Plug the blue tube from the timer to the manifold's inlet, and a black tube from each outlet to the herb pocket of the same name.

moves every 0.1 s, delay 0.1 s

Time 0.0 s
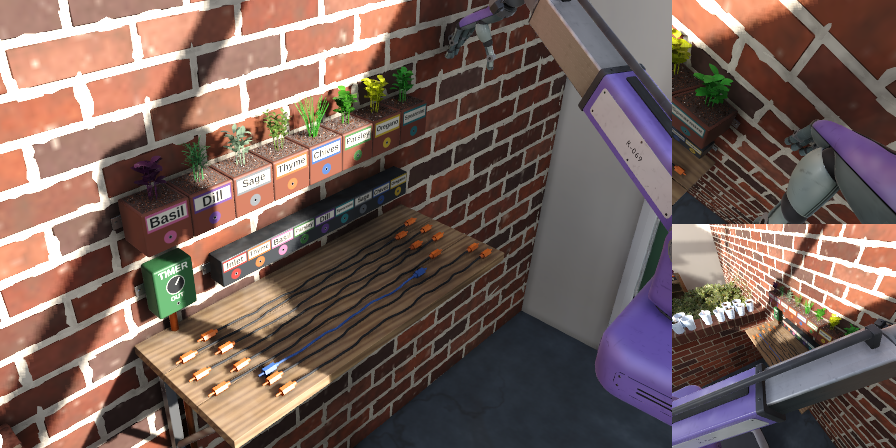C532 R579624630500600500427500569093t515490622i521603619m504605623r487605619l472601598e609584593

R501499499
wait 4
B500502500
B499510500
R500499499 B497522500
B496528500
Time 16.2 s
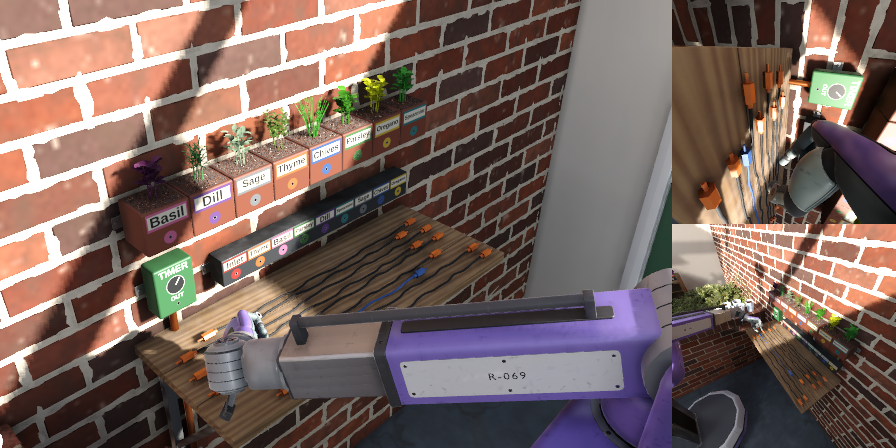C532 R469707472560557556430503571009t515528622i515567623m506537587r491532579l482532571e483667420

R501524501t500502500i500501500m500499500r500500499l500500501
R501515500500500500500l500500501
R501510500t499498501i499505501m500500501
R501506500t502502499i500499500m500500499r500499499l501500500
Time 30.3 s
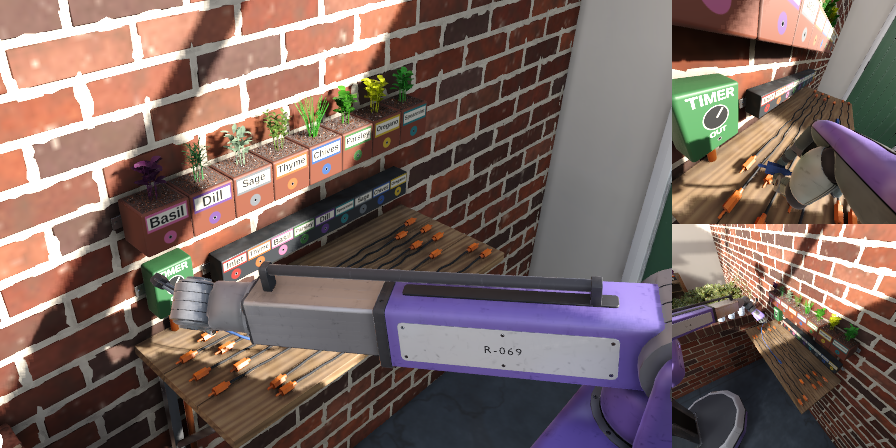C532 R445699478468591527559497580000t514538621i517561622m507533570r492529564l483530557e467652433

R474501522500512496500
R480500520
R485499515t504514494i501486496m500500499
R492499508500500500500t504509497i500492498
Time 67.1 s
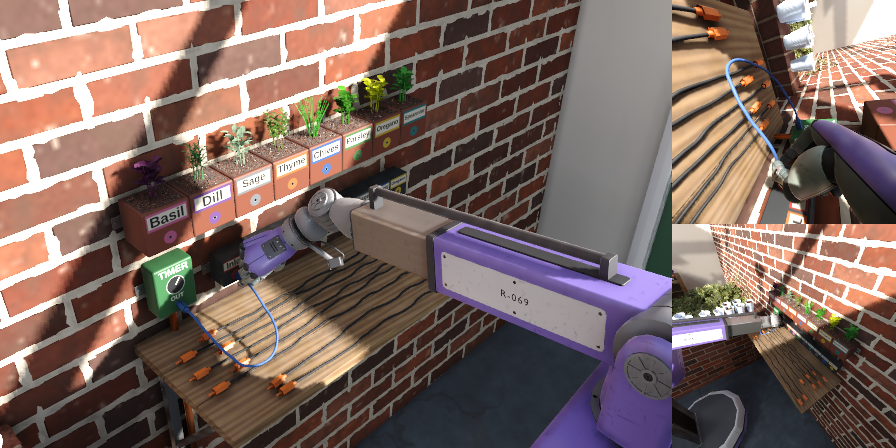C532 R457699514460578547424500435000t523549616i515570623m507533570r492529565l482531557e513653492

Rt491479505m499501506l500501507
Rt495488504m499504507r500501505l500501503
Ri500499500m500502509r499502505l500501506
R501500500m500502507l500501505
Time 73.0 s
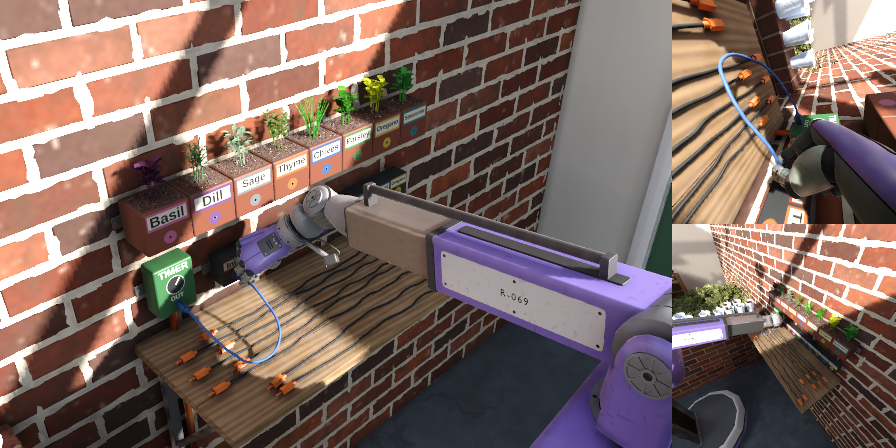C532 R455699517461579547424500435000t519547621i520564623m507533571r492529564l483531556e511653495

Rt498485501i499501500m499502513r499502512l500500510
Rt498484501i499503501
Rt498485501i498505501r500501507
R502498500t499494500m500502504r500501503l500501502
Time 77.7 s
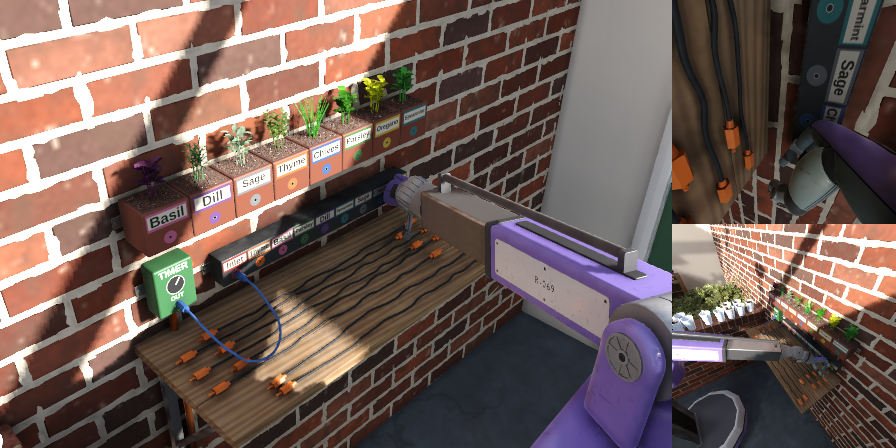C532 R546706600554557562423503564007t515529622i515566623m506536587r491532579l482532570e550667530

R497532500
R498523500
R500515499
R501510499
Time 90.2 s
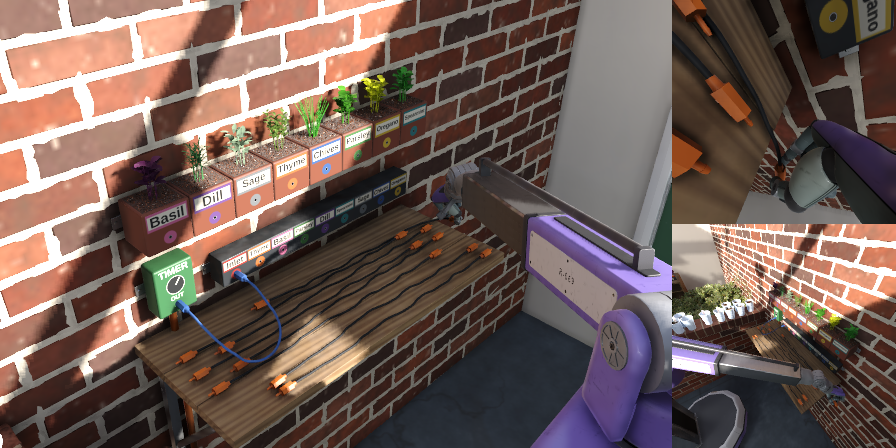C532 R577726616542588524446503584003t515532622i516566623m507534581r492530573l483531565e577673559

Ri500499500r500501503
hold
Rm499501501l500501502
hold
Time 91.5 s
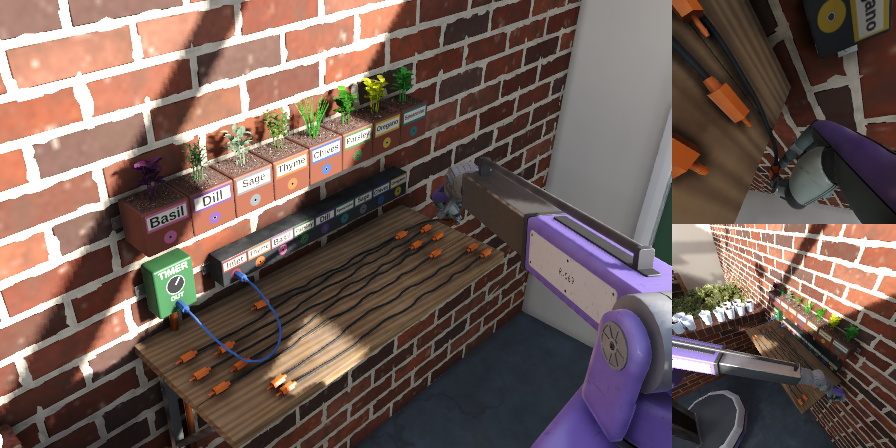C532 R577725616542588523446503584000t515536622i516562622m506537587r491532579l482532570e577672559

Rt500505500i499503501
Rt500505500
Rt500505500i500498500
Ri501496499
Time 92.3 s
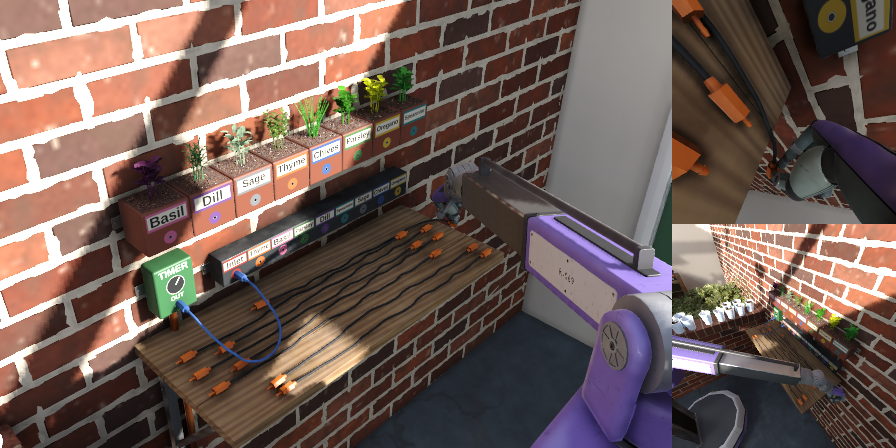C532 R577725616542588523446503584000t515541623i516561622m506537587r491532579l482532570e577672559

Ri499503501
Ri500498500
Ri501496500
Ri501495499
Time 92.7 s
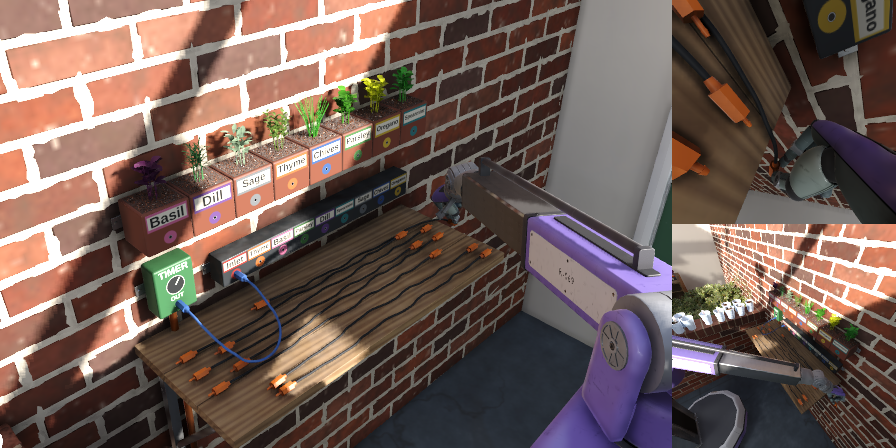C532 R577725616542588523446503584000t515541623i516563622m506537587r491532579l482532570e577672559

Ri501495499
hold
Ri500499500
Ri500499500
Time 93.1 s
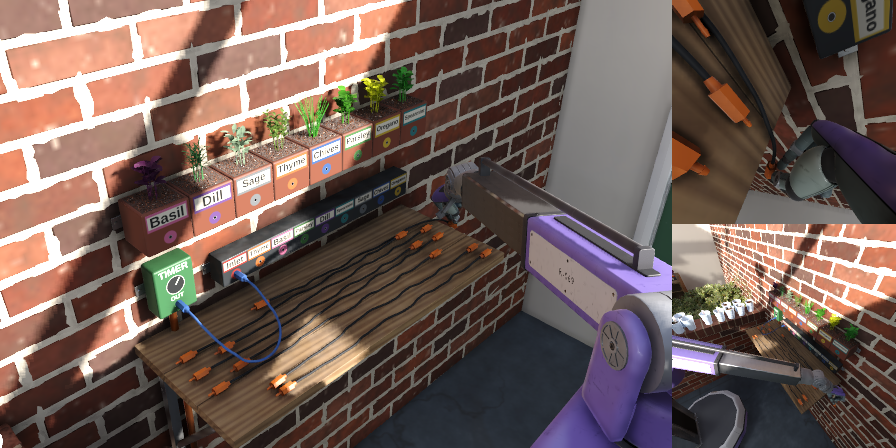C532 R577725616542588523446503584000t515541623i517558621m506537587r491532579l482532570e577672559

Ri500499500
Ri500497499
Ri501496499
hold
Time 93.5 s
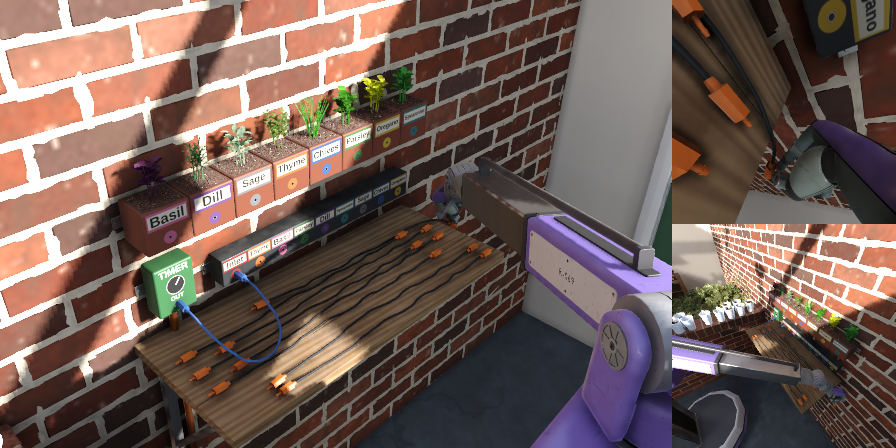C532 R577725616542588523446503584000t515541623i517556621m506537587r491532579l482532570e577672559

Ri500499500
Ri500499500
Ri500498500
Rt500506498
Rt501511496i501494498m501498498r500499497l501500498
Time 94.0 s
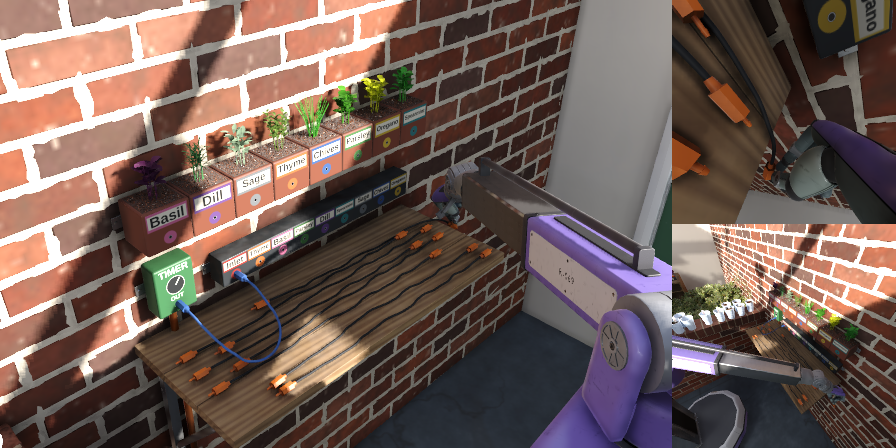C532 R577725616542588523446503584000t515541623i517555621m506537587r491532579l482532570e577672559

Rt501515494i502490497m501498496r500499496l501499496
Rt501515493i502489496l502499496
Rm500498496r500499496l502499496
R500496499t500512495i500492497m500498496r500499496l502500496
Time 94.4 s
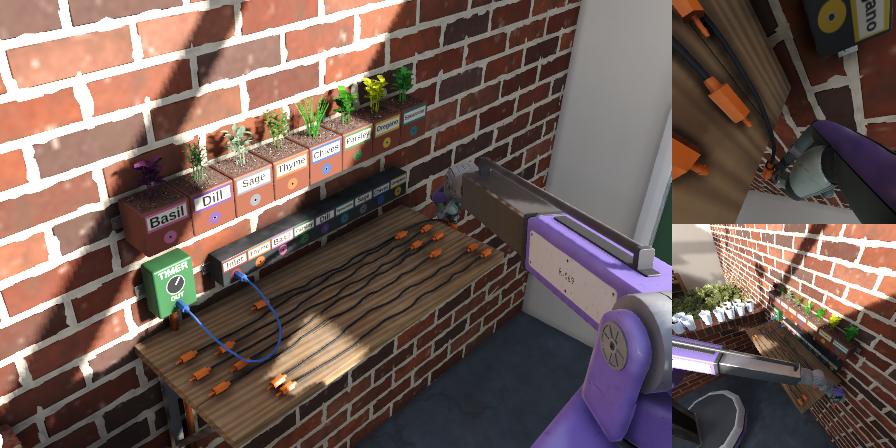C532 R577725616542588523446503584000t516542623i518552620m506537586r492531576l482532568e577672559

R500494499t500514494i501490496m500498496r500499496l501499496
R500490499m500498496r500499496l501499496
R501489499m500498496r500499496l500499496
R501491499m500498496r500499496
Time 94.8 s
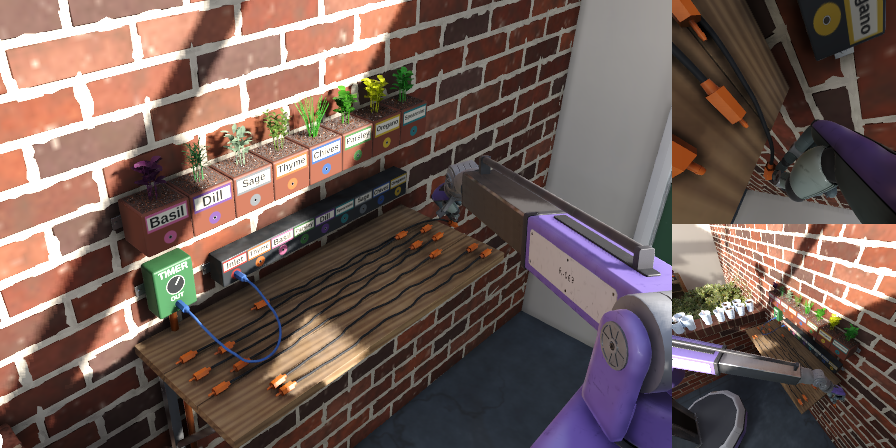C532 R577724616542588523446503584000t515542622i517552620m506537583r492530572l484530562e577671559

Rm501499496r500499496l500500498
Rt500507498i500498499m501499496r500499496l500501498
Rt500506498m501499496r500500497l500501500
Ri501498499r500501499l500501503
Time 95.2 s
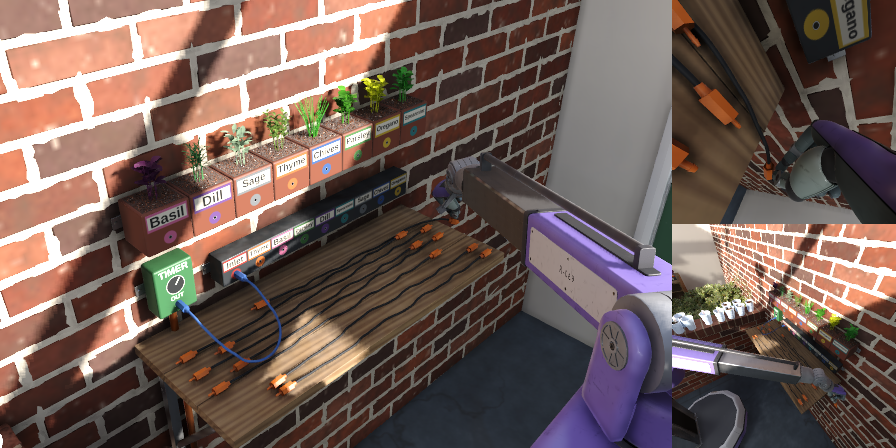C532 R577722616542588523446503584000t515542622i517552620m506536580r492529568l483530558e577669558

Ri501498499m500498498r500501501l500501504
Rr500501502l500500504
Rt500505498m500498499l500500503
Rl501500503
Rt499500500i497513503m500501507r499502509l499502509
Ri498512503
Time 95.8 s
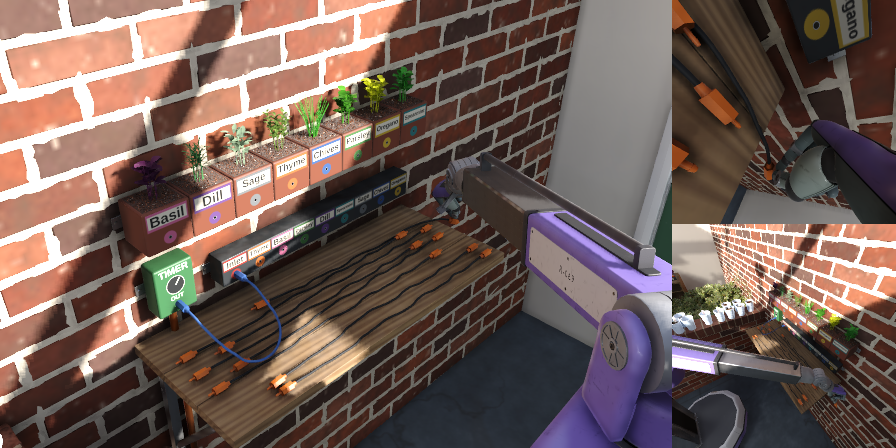C532 R577722616542588523446503584000t516542622i518554620m506535580r492530570l483531562e577669558

Ri498510502
Rt499502499i500501500
Ri500497500
Ri500499500
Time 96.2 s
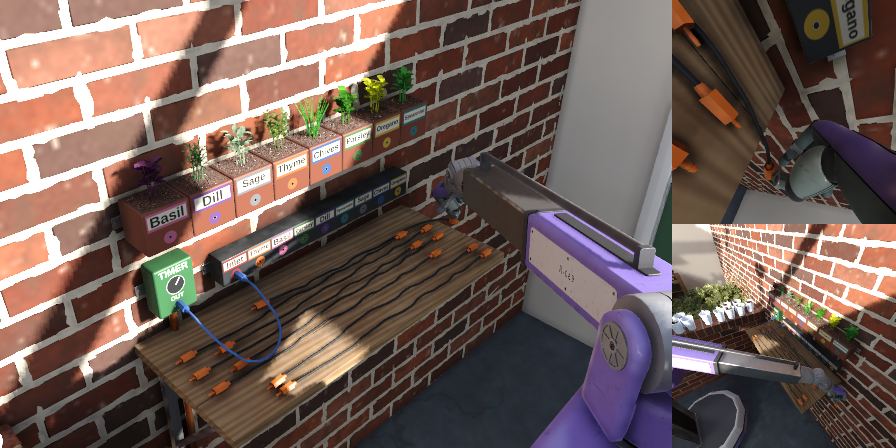C532 R577722616542588523446503584000t516541623i516564622m506536584r491532578l481533570e577669558

hold
Ri500498499
Ri501496499
Ri500498500
Rt499503499i500504501
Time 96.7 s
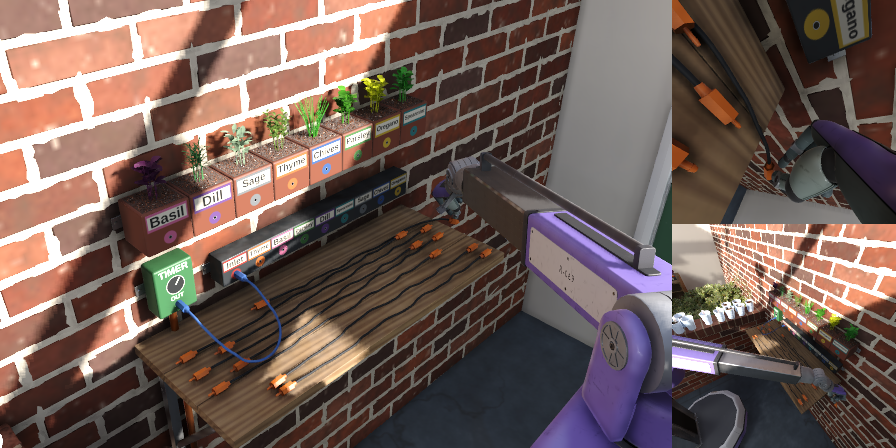C532 R577722616542588523446503584000t516541623i516561622m506537585r491532579l481533570e577669558

Rt499500499i499504501
Ri499500500
Ri500496499
Rt499500499
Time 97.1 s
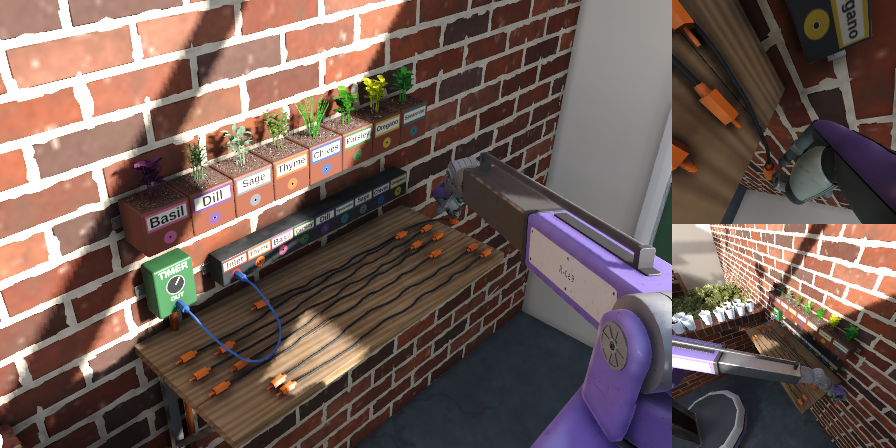C532 R577722616542588523446503584000t515540622i516563622m506537586r491532579l481533570e577669558

Rt499500500i500496500
Rt499499500i499503501
hold
Ri500501500
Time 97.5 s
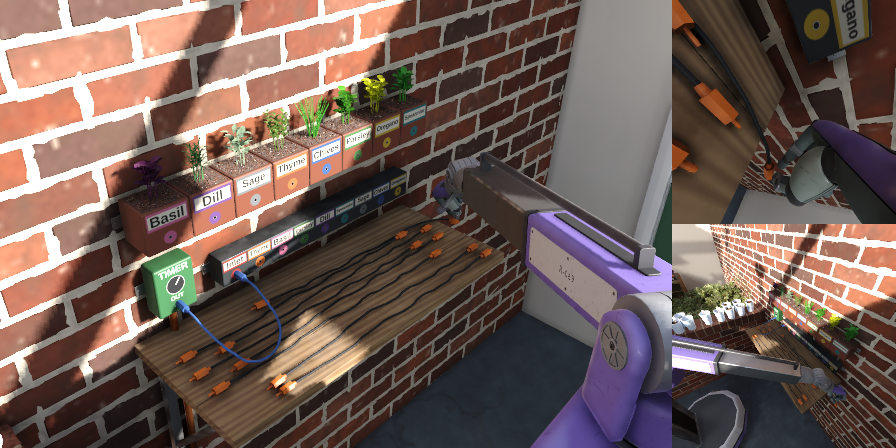C532 R577722616542588523446503584000t514539622i516561622m506537586r491532579l481533570e577669558

Ri501496499
Rt501500500i501496499
Ri500502501
Ri499505501
hold
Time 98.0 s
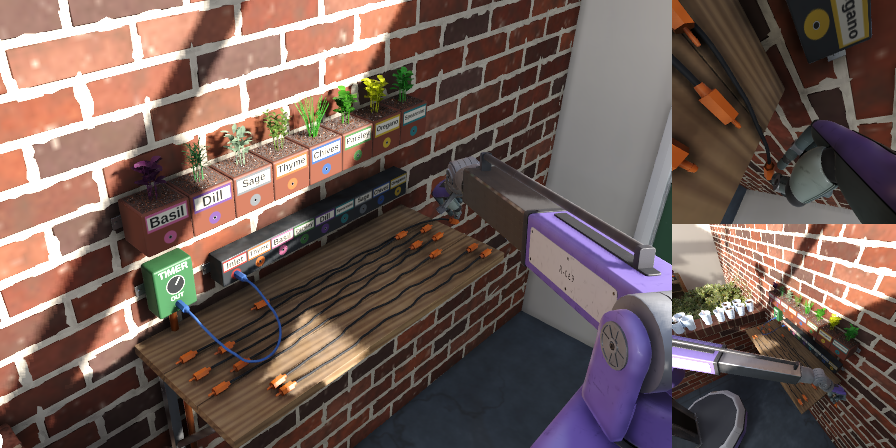C532 R577722616542588523446503584000t515538622i516560622m506537586r491532579l481533570e577669558

Ri500499500
Ri501496499
Ri501495499
hold
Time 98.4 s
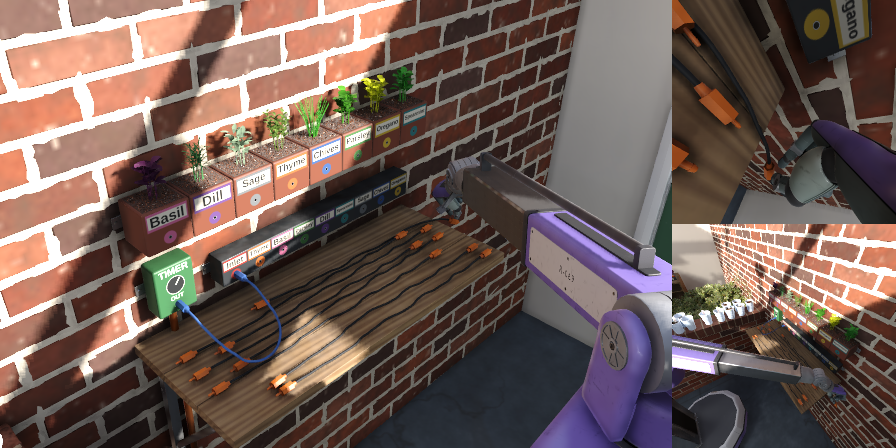C532 R577722616542588523446503584000t515538622i516561622m506537586r491532579l481533570e577669558

Ri499504501
hold
Ri499503501
Ri500498500
Ri501496499
Ri501495499
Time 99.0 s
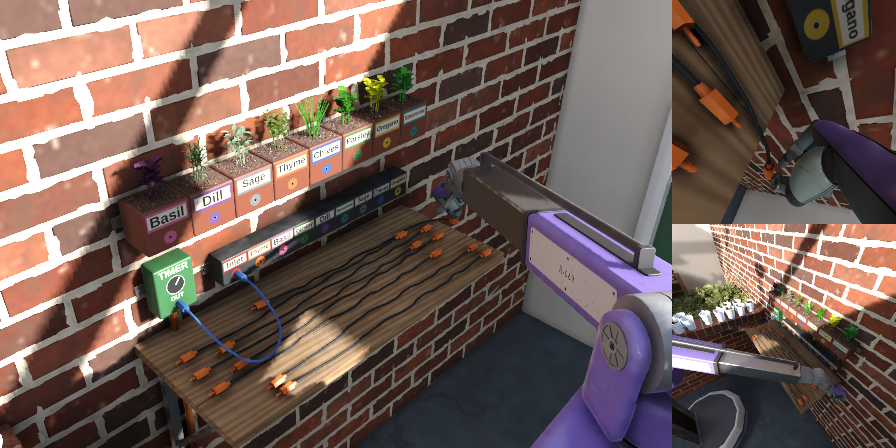C532 R577722616542588523446503584000t515538622i516563622m506537586r491532579l481533570e577669558

hold
Ri499504501
hold
Ri499503501
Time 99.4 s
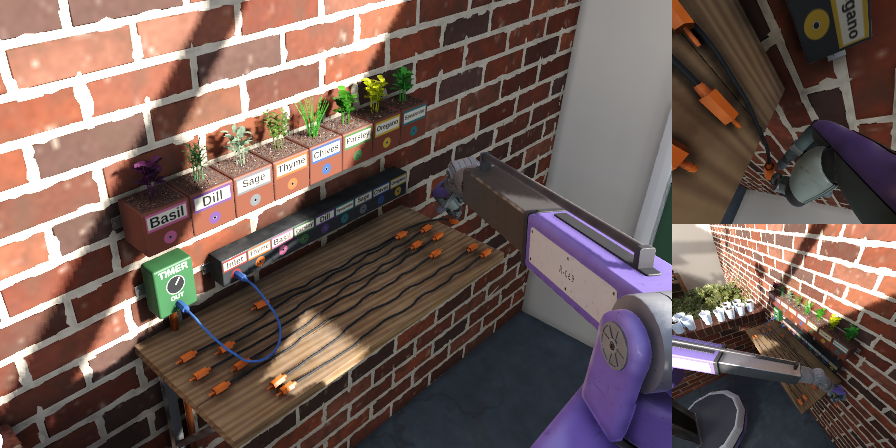C532 R577722616542588523446503584000t515538622i516560622m506537586r491532579l481533570e577669558

Ri501497500
hold
Ri501495499
Ri500495499
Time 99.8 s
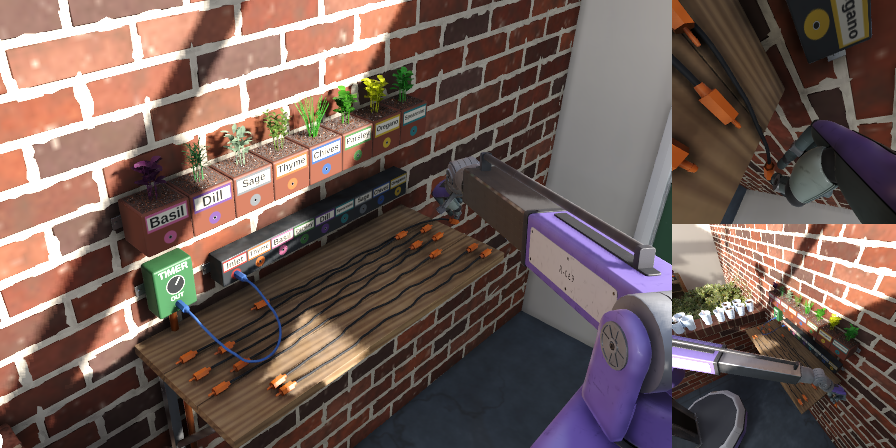C532 R577722616542588523446503584000t515538622i517560622m506537586r491532579l481533570e577669558

Rt500498500i499501500
R500497499t500494500i499506501
R500495499501500500500t500491500i499510502
R501495499503502503500
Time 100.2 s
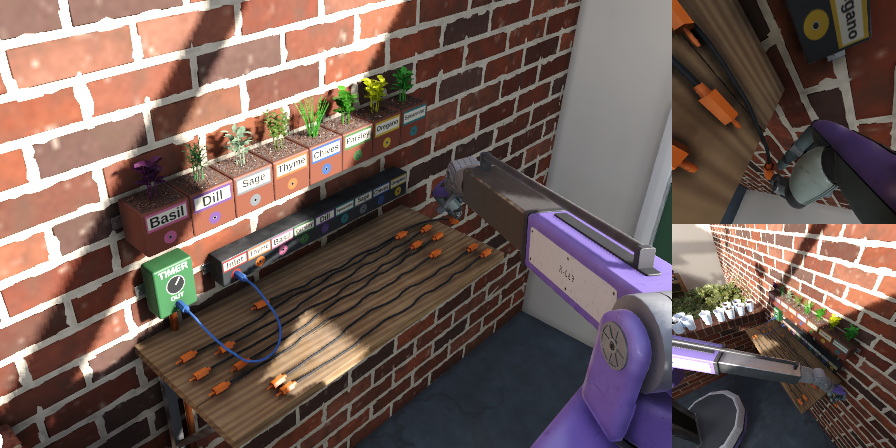C532 R577722616542588523446503584000t515535622i516561622m506537586r491532579l481533570e577669558

R503497499506505507500
R505500498508506510500
R505501498509507511500
R505501498509506511500
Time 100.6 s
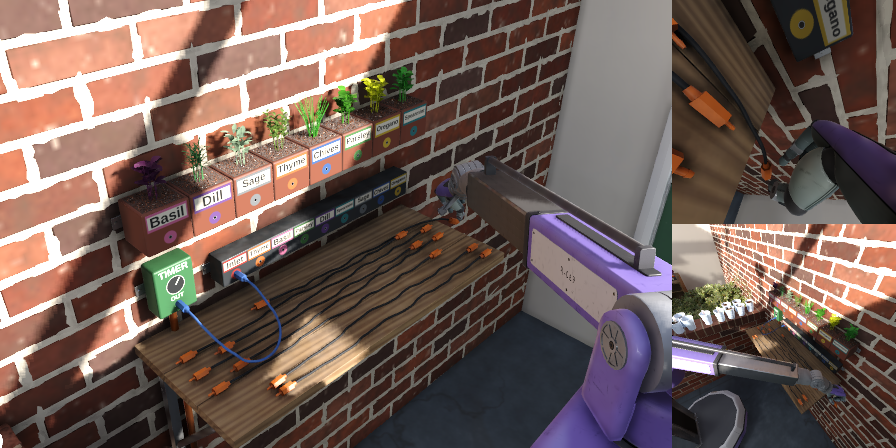C532 R578721616535589528452492587007t515529622i516566623m506537586r491532579l481533570e579670556

R504501498508506511500
R505501498508506511500
R504501498508507511500
R501504499506505507500
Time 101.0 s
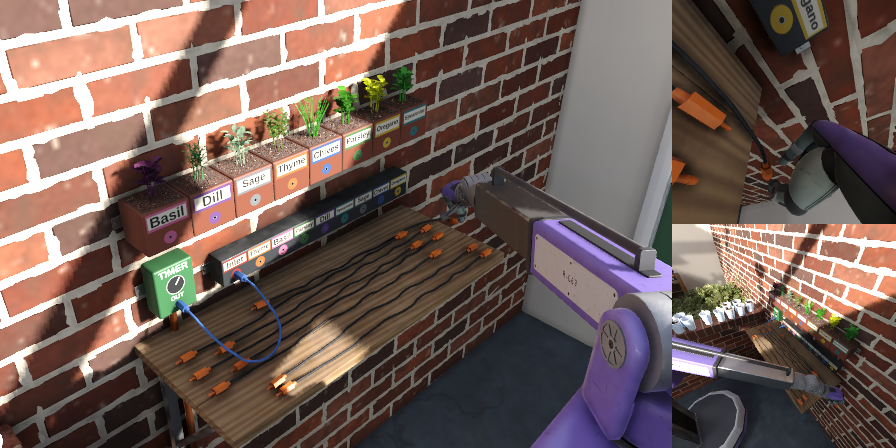C532 R579722616525590535462476589008t515529622i516566623m506537586r491532579l481533570e583675551

R497507499503502503500
R494509500
R494507500
R496505500
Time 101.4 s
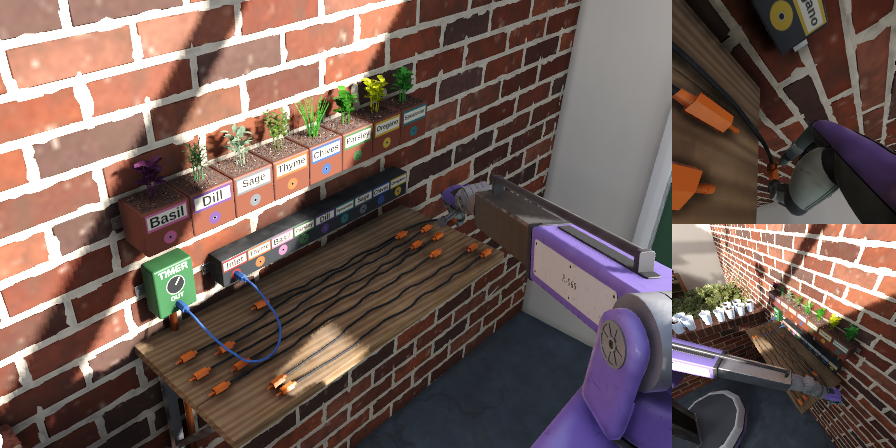C532 R578725616522590538466471589008t515529622i516566623m506537586r491532579l481533570e583679549

R498503499
R499501499
hold
hold
hold
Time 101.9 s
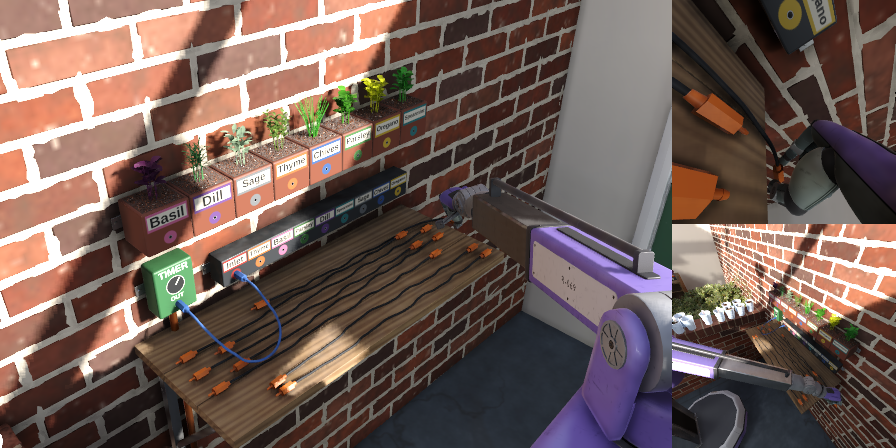C532 R577726616522590538466471589008t515529622i516566623m506537586r491532579l481533570e581680549

hold
R500500500
R500501500
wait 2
Rt500503500i500498500
Rt500506500i500495499
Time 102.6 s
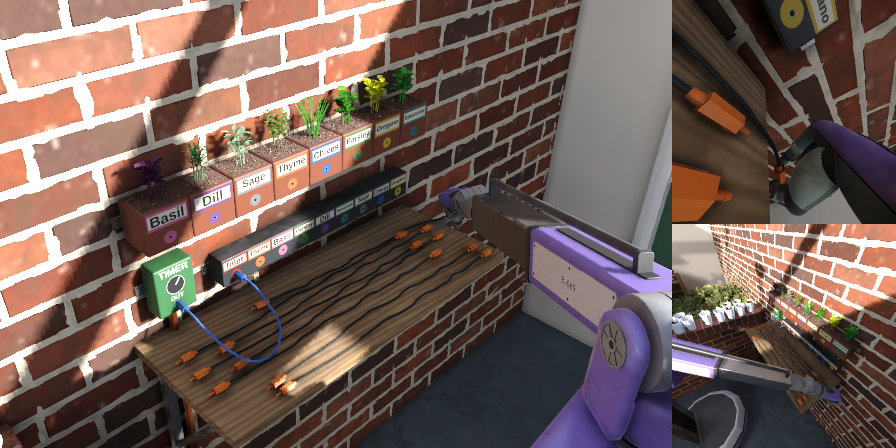C532 R577727616522590538466471589008t515529622i516566623m506537586r491532579l481533570e581681550

Ri500495499
Rt500505500
Rt500504500i500501500
Rt500500499i499507501
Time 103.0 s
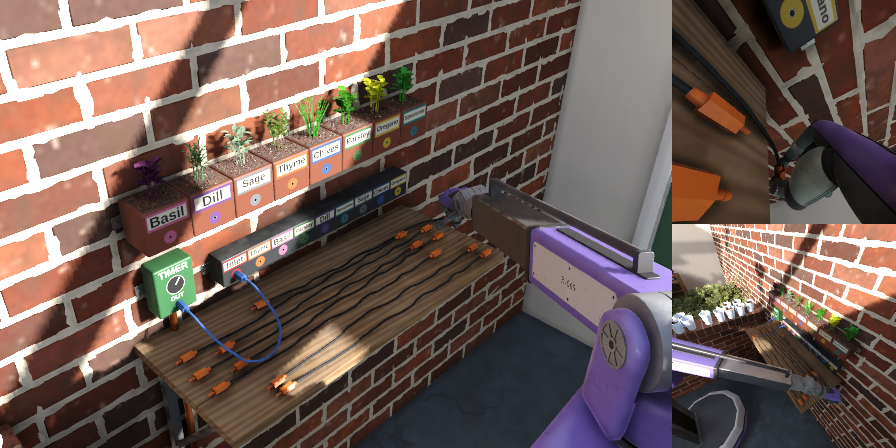C532 R577727616522590538466471589000t515534622i516562622m506537586r491532579l481533570e581681550

Rt500503498i500501500m500499499r500499498
Rt501508497i501494499m500498496r500499496l501499497
Rt501511496i502489498l502499496
Rm500498496r500499496
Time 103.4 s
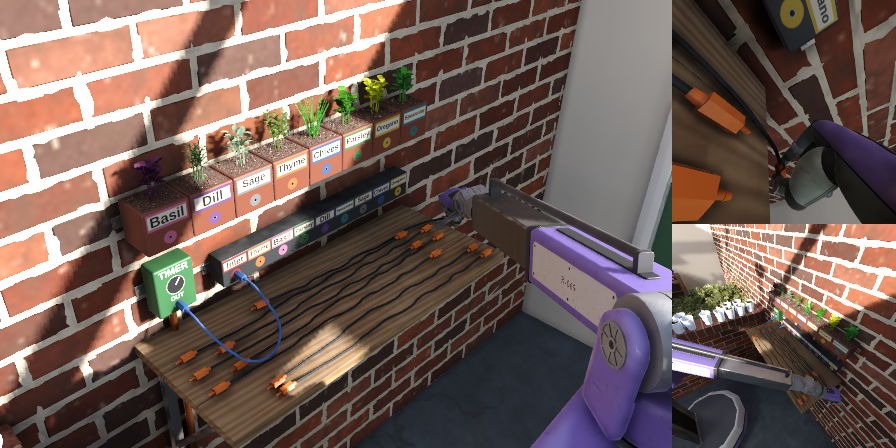C532 R577727616522590538466471589000t515538621i516564622m506535584r491531577l482532569e581681550

Rm500498496r500499496l502500496
R500497499m500498496r500499496l501499496
R500496499i501491498m500499496r500499496
R500495499m500499496r500499496l501499496
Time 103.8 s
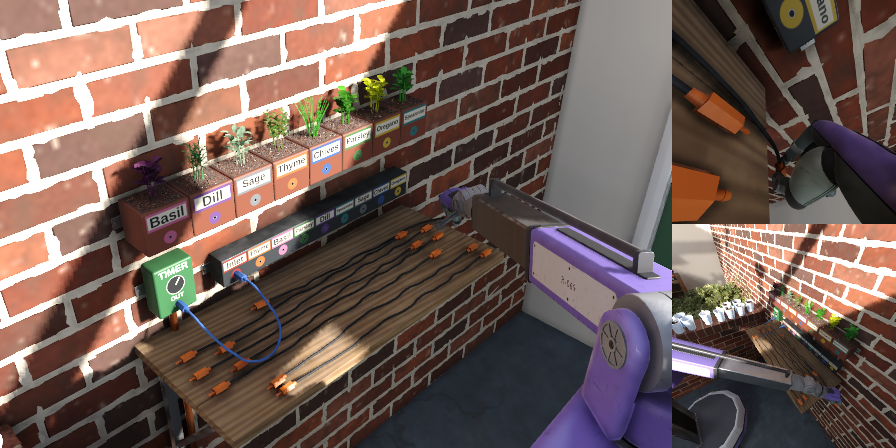C532 R577727616522590538466471589000t515539620i516564622m506533580r491530573l483531563e581681550

R500495500m500499496r500499496l501500496
Rm500499496r500499496
Rm500499496r500499496l500500497
Rm500499496r500500496
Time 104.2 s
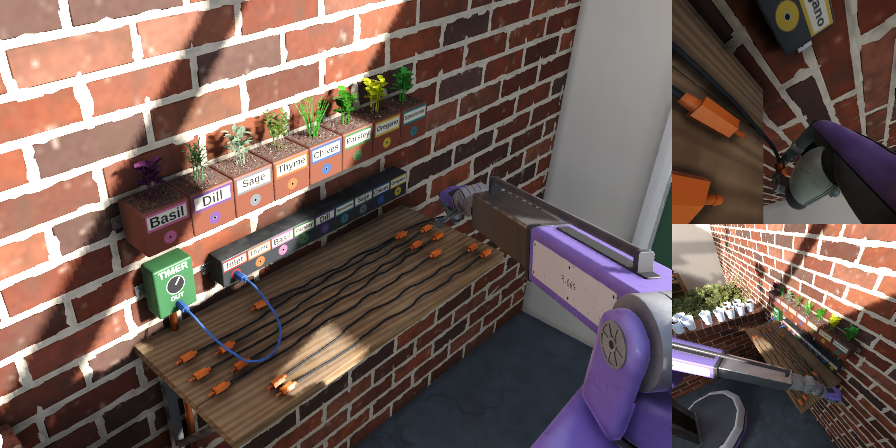C532 R577725616522590538466471589000t515539620i516563622m507532575r492529568l484531558e581680550

hold
Rm500500497r500500497
hold
Rm500501498r500500497
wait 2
R500490499t502513495i502485496r500501498
R500480498500498500500t503517492i503481494
R499470495501494499500i503480494
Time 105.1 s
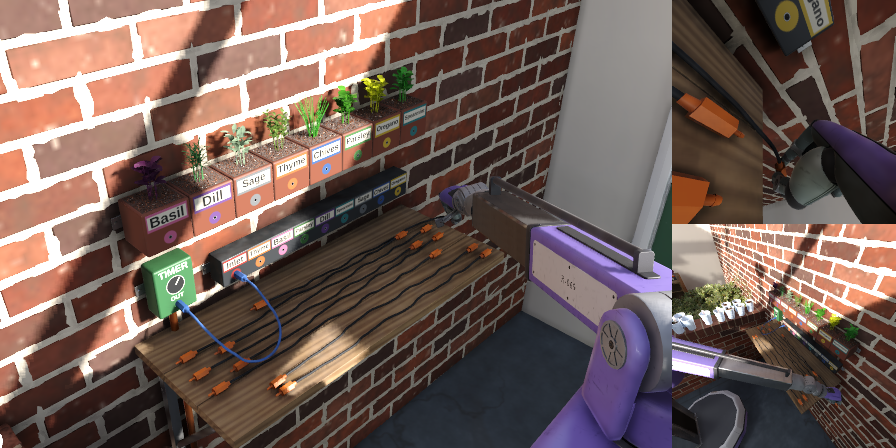C532 R577725616522590538466471589000t515539620i516563622m507533570r492529565l483531557e581679550

R498466491502489498500t503517492
R492468484503485497500
R484474475504481496500
R473481464505477495500
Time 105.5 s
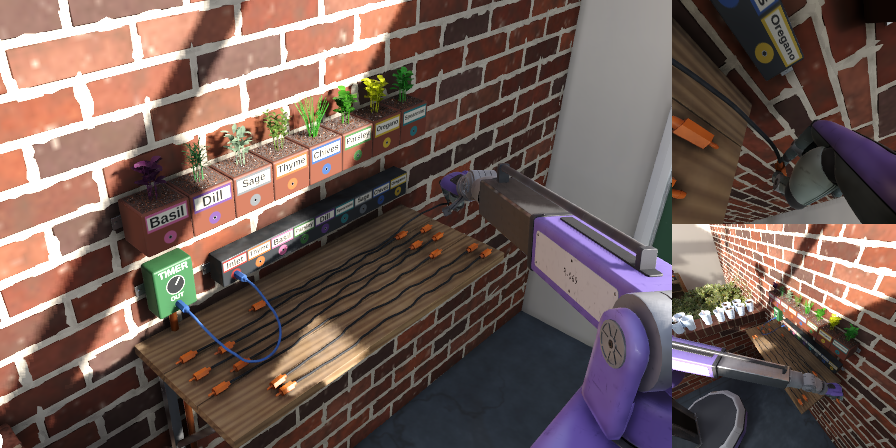C532 R575713614519589542454470584000t516540620i517563622m507533570r492529564l483531557e584669546

R466485456506475495500
R459488449506473494500
R457490446506473494500
R456492446506472494500
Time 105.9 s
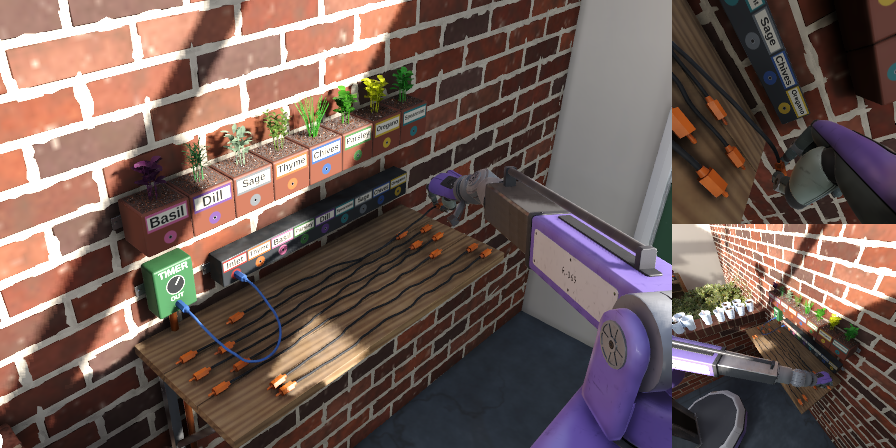C532 R563707598511584553429469563000t516540620i517563622m507533570r492529564l483531557e583665532

R456494446505472494500
R456495446505472494500
R455496446505472494500
R454496446506472494500
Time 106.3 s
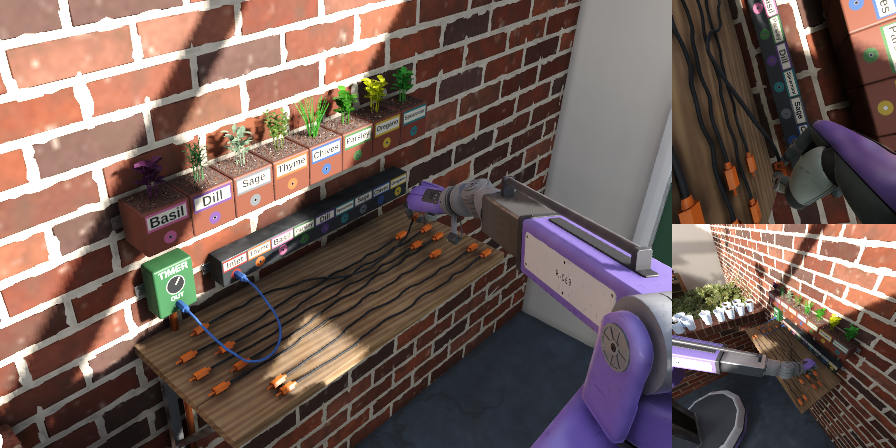C532 R545704579497579561409473531000t516540620i517563622m507533570r492529564l483531557e578663518

R454497447505472494500
R454497448505472494500
R453498450505473494500
R452498451505473494500
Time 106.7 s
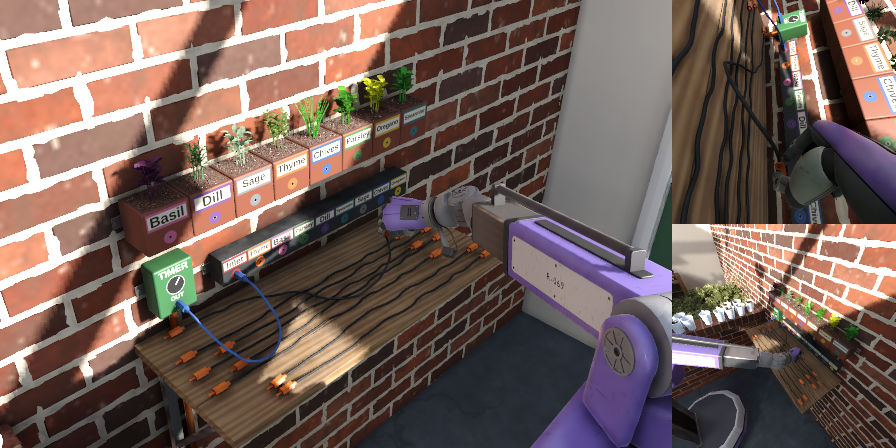C532 R527702559481575563402480494000t516540620i517563622m507533570r492529564l483531557e570661508

R450498453505473493500
R448497456505473493500
R444497460505473493500
R443497469505475494500
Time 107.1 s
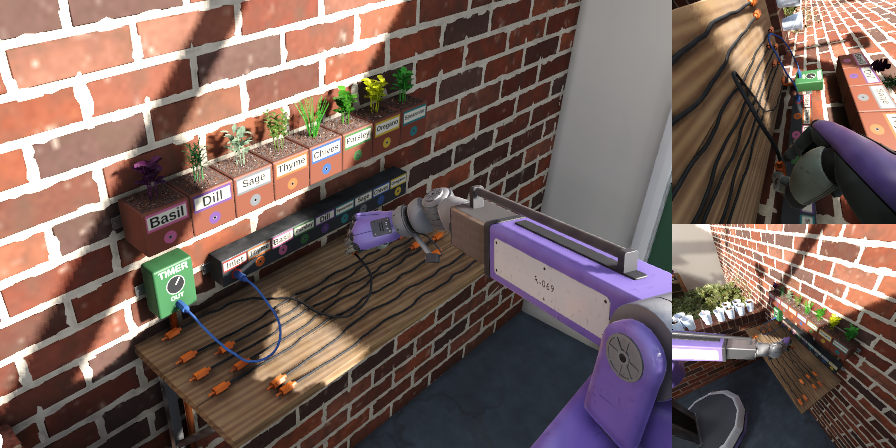C532 R507701541466572560409490460000t516540620i517563622m507533570r492529564l483531557e557659502

R444498480504478495500
R453499493502484497500
R465500504501490498500
R477499510
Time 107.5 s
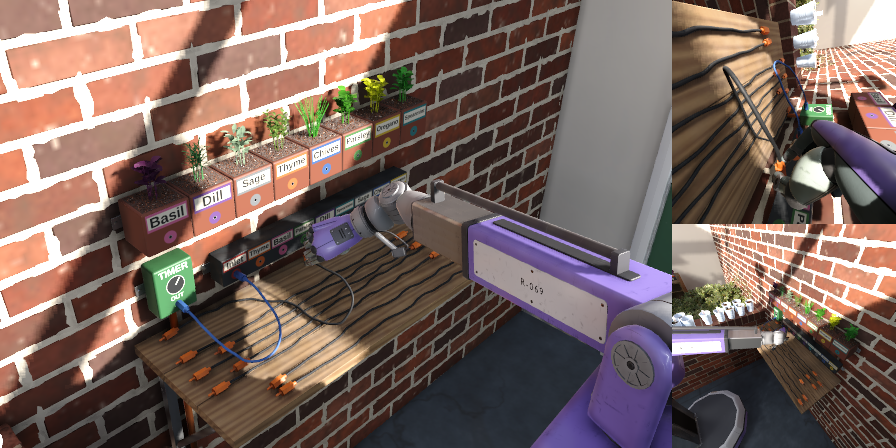C532 R486700532454572553424499435000t516540620i517563622m507533570r492529564l483531557e540656504

R484499511
R492499507
hold
hold
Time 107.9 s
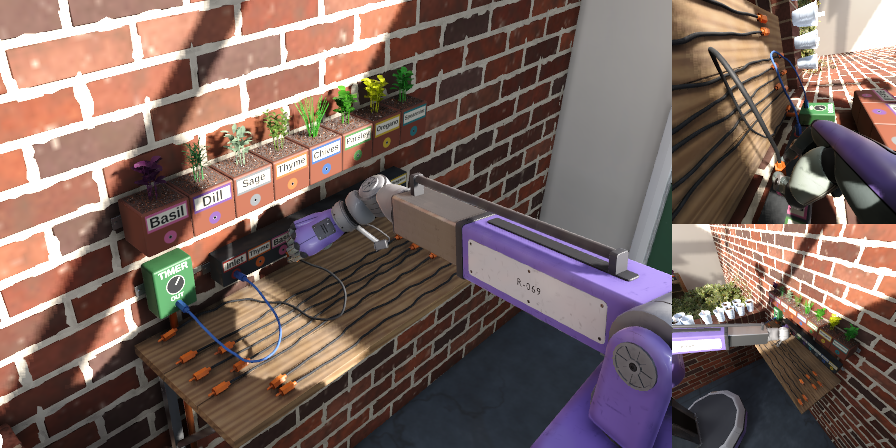C532 R478700536453572551426500432000t516540620i517563622m507533570r492529564l483531557e533656510

Rt504516493
hold
hold
hold
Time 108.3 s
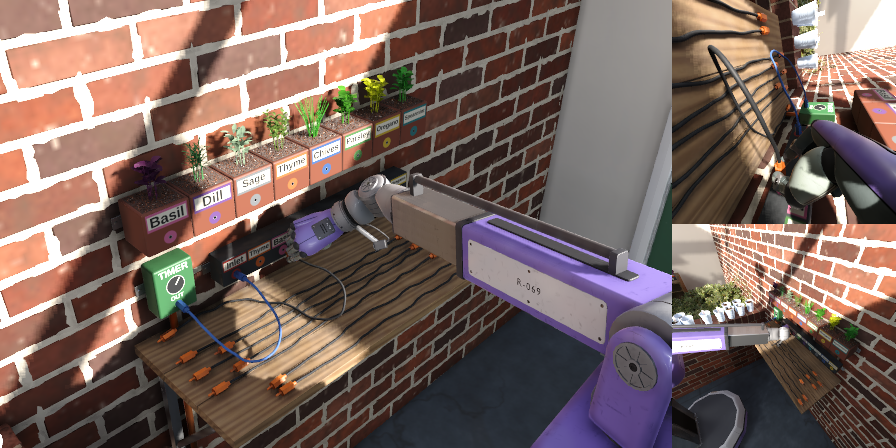C532 R478700536453572551426500432000t516539620i517563622m507533570r492529564l483531557e533656510

hold
hold
hold
hold
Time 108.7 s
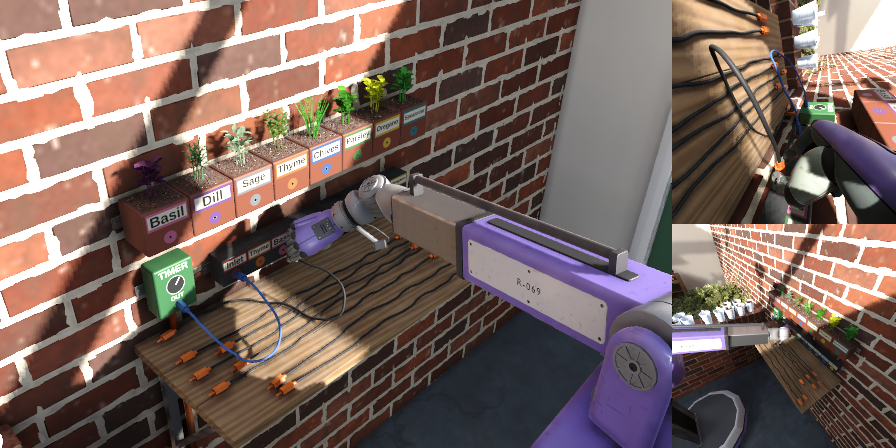C532 R478700536453572551426500433000t517539620i517563622m507533570r492529564l483531557e533656510

hold
hold
R509499496
R519498494
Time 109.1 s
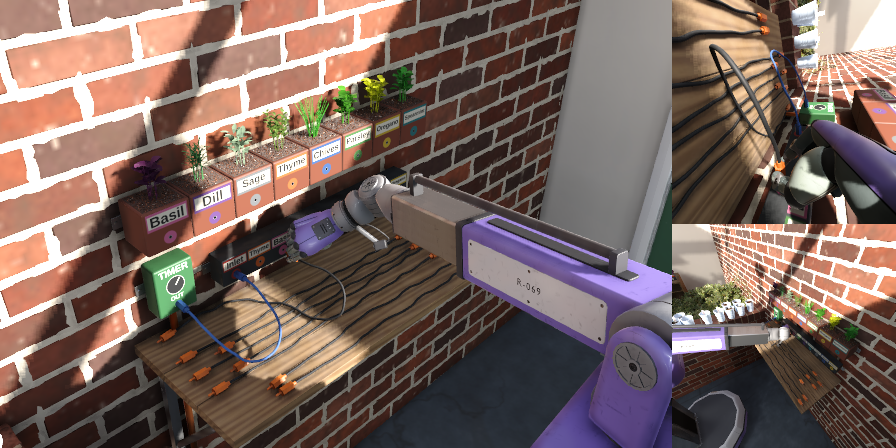C532 R478700536453572551426500433000t517539620i517563622m507533570r492529564l483531557e533656510

R536496494500502500500
R548494499500504500500
R557491508500506500500
R559489518500508500500
